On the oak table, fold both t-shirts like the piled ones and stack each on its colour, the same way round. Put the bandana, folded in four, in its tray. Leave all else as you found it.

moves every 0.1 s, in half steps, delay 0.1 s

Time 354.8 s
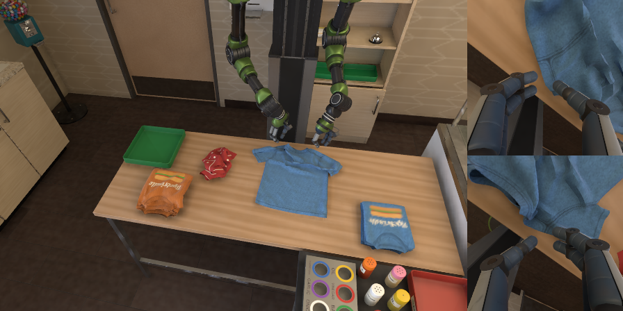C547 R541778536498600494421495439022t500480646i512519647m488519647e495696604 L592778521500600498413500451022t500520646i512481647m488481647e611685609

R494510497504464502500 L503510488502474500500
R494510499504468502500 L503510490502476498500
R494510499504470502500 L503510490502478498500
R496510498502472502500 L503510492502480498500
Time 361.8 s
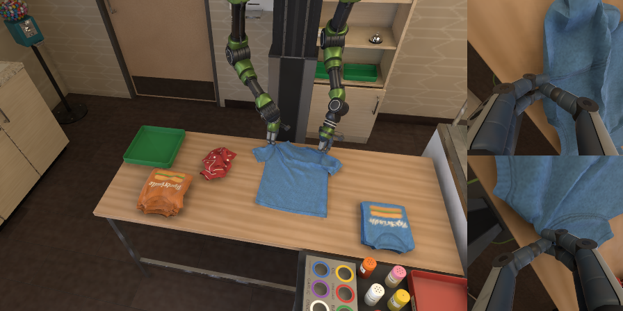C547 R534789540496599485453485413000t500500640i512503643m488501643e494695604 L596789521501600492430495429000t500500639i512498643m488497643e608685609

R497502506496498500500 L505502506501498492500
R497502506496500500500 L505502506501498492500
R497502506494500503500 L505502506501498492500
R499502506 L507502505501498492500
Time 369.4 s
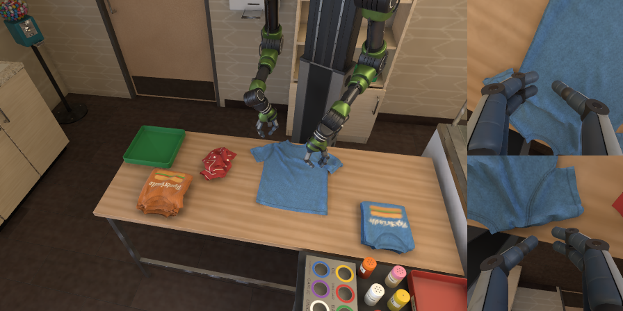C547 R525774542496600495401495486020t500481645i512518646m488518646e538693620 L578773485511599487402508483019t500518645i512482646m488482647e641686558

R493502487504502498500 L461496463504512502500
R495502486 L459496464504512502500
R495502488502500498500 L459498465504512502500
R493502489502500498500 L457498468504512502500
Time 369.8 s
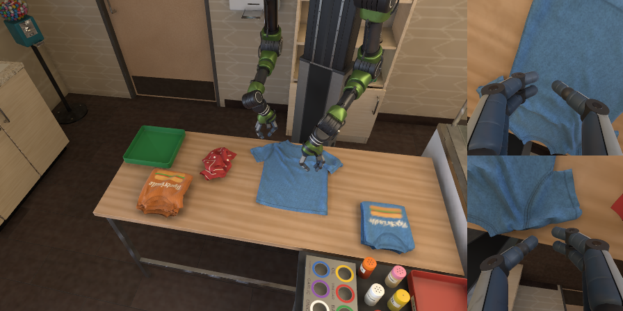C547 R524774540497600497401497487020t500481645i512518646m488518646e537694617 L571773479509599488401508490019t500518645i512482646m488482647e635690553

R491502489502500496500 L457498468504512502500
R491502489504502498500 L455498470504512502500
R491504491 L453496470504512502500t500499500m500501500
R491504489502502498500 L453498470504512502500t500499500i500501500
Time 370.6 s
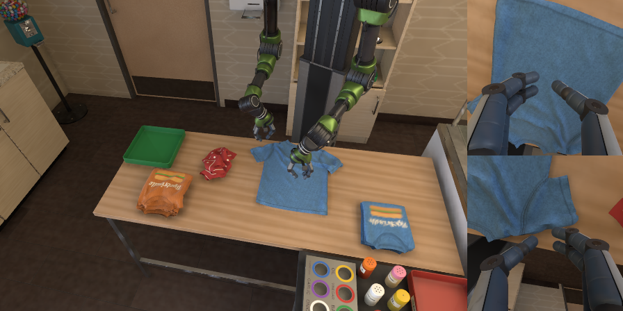C547 R521775536500600500401500488020t500481645i512518646m488518646e535696611 L555772469507599492400507504018t500518646i512483646m488483647e623695537

R491504491 L449498472504510502500
R491504493 L448498475504510502500
R491506493 L448500475504508502500t500499500
R489506493 L446504477504508504500
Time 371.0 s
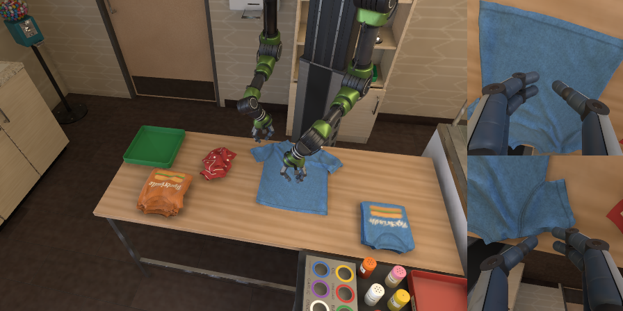C547 R520776534500600500401500488020t500481645i512518646m488518646e534696608 L547772464506600494401506510018t500519645i512483646m488483647e617697529

R489508493 L444508477504508504500
R487508493 L442510477502508504500
R487510493 L440512477502508504500
R487510493 L438516479502508504500
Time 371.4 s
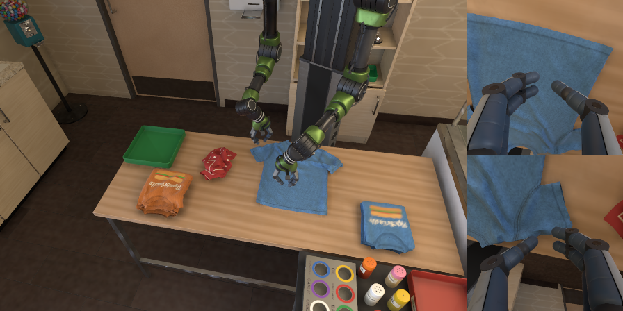C547 R518777533500600500401500488020t500481645i512518646m488518646e534696607 L539774461504600496401505514017t500518645i512483646m488483647e612697523

R488512495 L436518480504508504500
R486514495 L434520480
R484514495 L432522482504506504500
R484514495 L432524482502506504500
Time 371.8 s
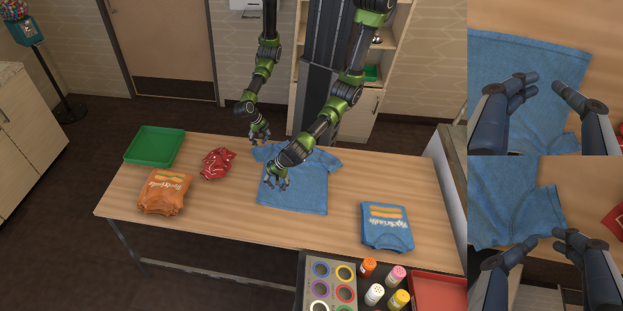C547 R516779532500600500401500488020t500481645i512518646m488518646e533696604 L529777457503600498402503518017t500518645i512483646m488483647e604696515

R484514495 L430524482502508504500
R484516495 L430526484502508504500
R484516495 L432524484502506504500
L451518490
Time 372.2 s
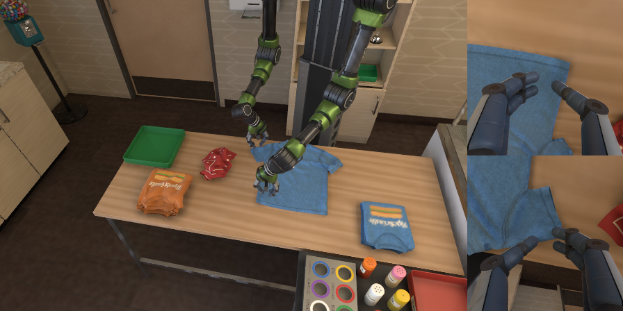C547 R513782531500600500401500488020t500481645i512518646m488518646e532697602 L518781455501600499402501522017t500518645i512483646m488483647e594693507

L473508494
hold
hold
hold
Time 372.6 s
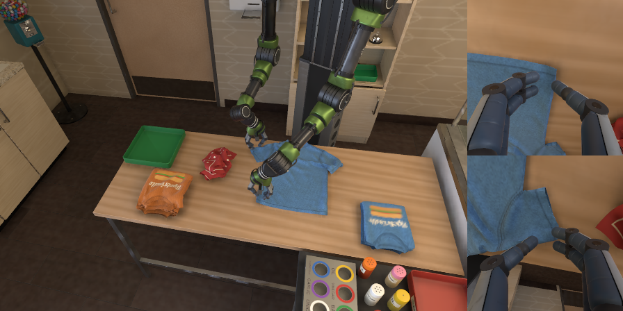C547 R512783531500600500401500488020t500481645i512518646m488518646e531697600 L513783453500600500403500522017t500518645i512483646m488483647e588691502

hold
hold
hold
R500508502 L500508502
R500518502500498502500 L500518504500500498500
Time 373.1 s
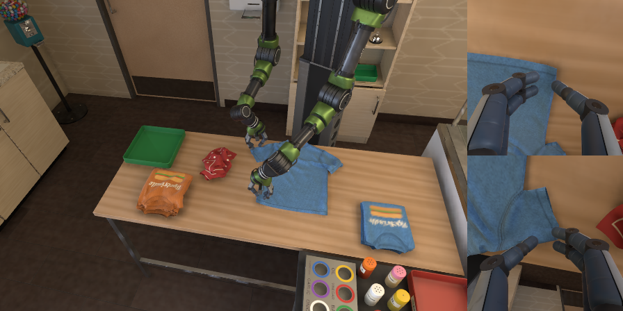C547 R512783531500600500401500488020t500481645i512518646m488518646e531697600 L513783453500600500403500522017t500518645i512483646m488483647e588691502

R500524504498496504500 L501524506
R500526502 L501526506500500496500
R500526504498496504500 L500524504
R500524502500496502500 L502522504
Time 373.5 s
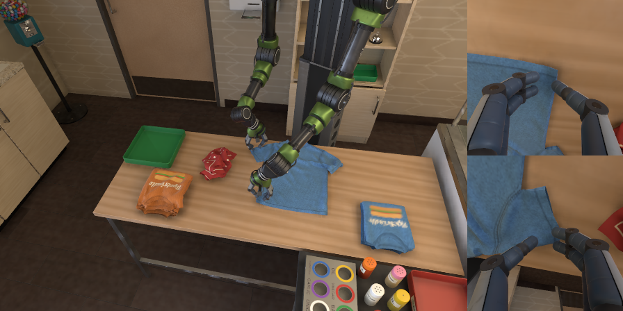C547 R512787531498600500401498486020t500481645i512518646m488518646e531697599 L513787454501600500403501522017t500518645i512483646m488483647e586690500

R500522502500496502500 L502522504
R500520502 L502520502
R502518502 L500518502
R502516502 L500514502
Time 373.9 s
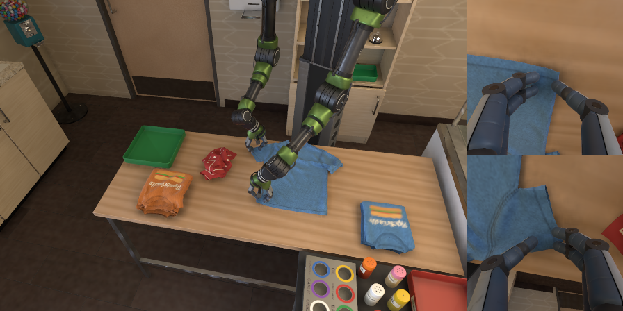C547 R511791531497600500401497484020t500481645i512518646m488518646e530697598 L513791454502600500403502522017t500518645i512483646m488483647e584689499

R502514502 L502514502
R500512502 L502512502
hold
hold
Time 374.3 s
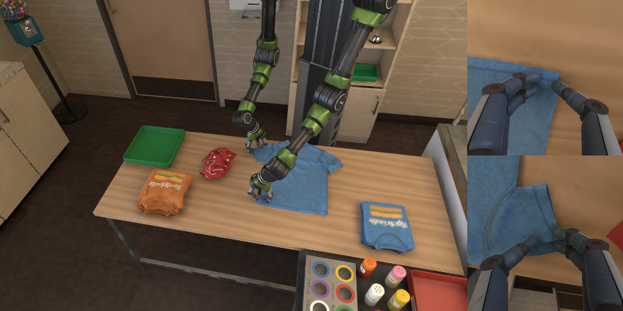C547 R511793531497600500401497484020t500481645i512518646m488518646e530697597 L513793454502600500403502522017t500518645i512483646m488483647e583688498

Lt500501500
Lm500499500
hold
Rt500500501
R502502502t500502500i500498500m500498500 Lt500498500i500502500m500502500
R504502502t500506498i500495499m500495499 L504500502t500493497i500506498m500506498
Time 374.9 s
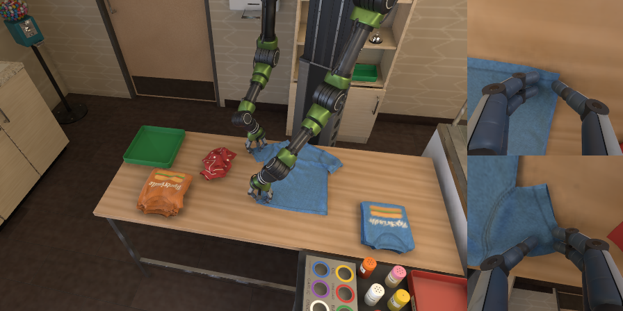C547 R511793531497600500401497484020t500481645i512518646m488518646e530697597 L513793454502600500403502522017t500518645i512483646m488483646e582688497

R508502503t500516493i500487496m500488496 L508500501t500484493i500513495m500513495
R510502503t500525487i500480491m500480491 L510500499t500475487i500520491m500520491
R512500503t500525486i500479490m500479490 L512500499t500477487i500520491m500519491
R512498503t500518490i500484492m500484493 L512498499t500482490m500516493
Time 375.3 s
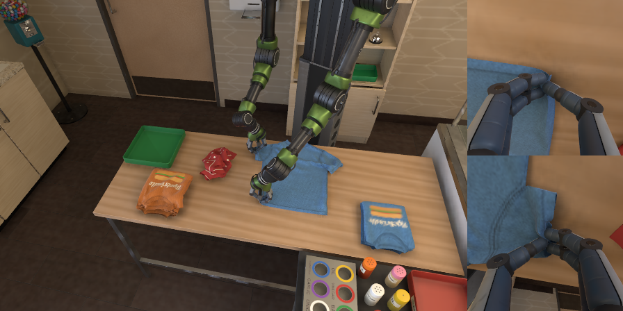C547 R513793531497600500401497484000t500496639i512507643m488507643e530697598 L514793454502600500403502522000t500504640i512493643m488494643e583688498

R514498503 L512498499
R514498503i500484493m500484493 L512498499i500516492
R512500503 L512500499t500482489i500517492m500516492
Rt500518490i500483492m500483492
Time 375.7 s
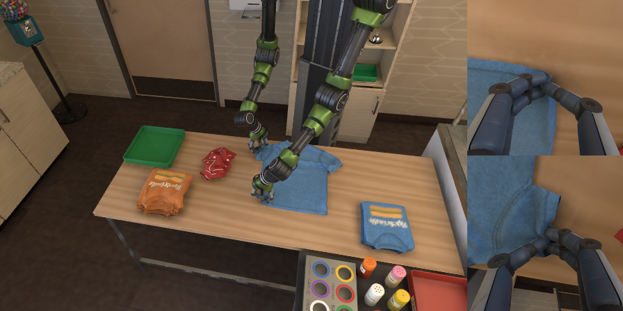C547 R514793531497600500401497484000t500496640i512506643m488507643e530697598 L515793454502600500403502522000t500504640i512494643m488494643e584688498

hold
L504498502
Rt500519489i500483491
R502498502
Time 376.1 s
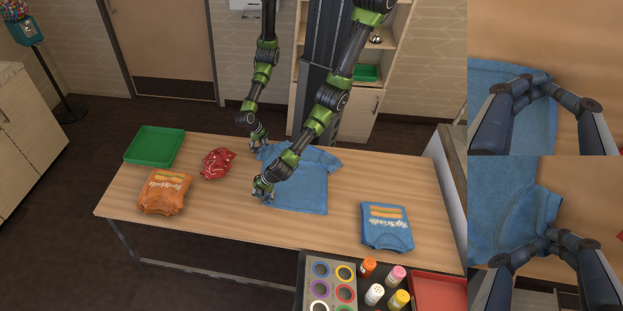C547 R515793532497600500401497484000t500496640i512506644m488507643e530697599 L516793454502600500403502522000t500504640i512494643m488494643e585689498

Rm500482492
Ri500482491
Rm500482491 Lt500481489
hold
Lm500516492
hold
Li500517491
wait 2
R502500502
R502500504
L502498502
hold
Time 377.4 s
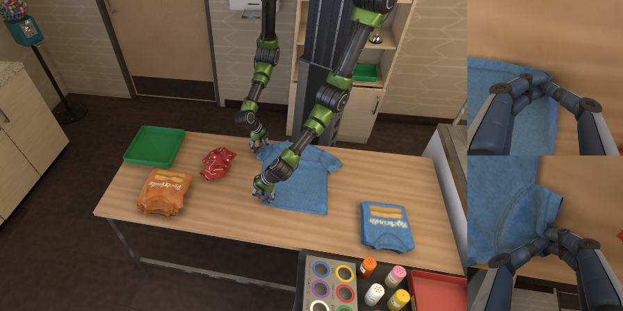C547 R515793532497600500401497484000t500496640i512506644m488507644e531697599 L516793454502600500403502522000t500504640i512494644m488494643e585689498

hold
hold
R500490500 L502494502
R502480500 L502488502
R504472500502502498500 L504484502
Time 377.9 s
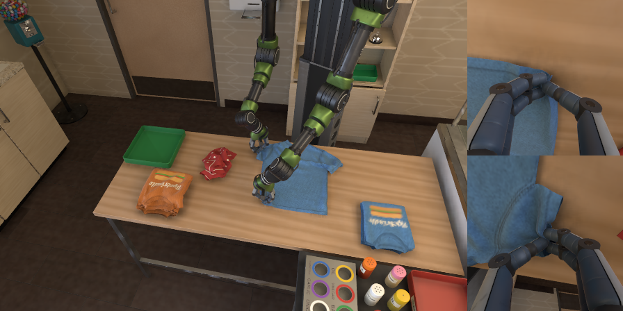C547 R515793532497600500401497484000t500496640i512506644m488507644e531697600 L516793454502600500403502522000t500504640i512494644m488494643e586689499

R508468501 L506482499500500502500
R508466499 L506482499500500504500
R510466499500502500500 L508484499
R514464499500504500500 L508484499501500506500
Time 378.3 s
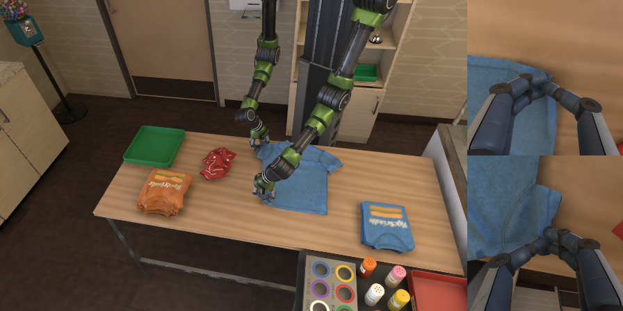C547 R516788532498600501401498485000t500496640i512506644m488507644e532697601 L517791454501600500403501523000t500504640i512494644m488494643e588691501

R520460496500508502500t500520488 L510482499501500506500
R528458496500510504500 L512482499503500508500
R534456493501512506500 L514484499503500508500
R538458495501514508500m500482491 L514486497503500508500
